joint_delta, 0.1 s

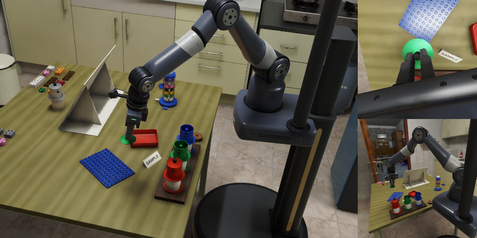R joints -36 52 66 -7 51 31, 554 333 983, 21 3 -98, 15 -99 0, 13. Torso joints 586. Base. Camera 309 1411 1813, 6 -82 -57, -99 -10 5

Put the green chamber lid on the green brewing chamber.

R478439620497440490497 B500500500
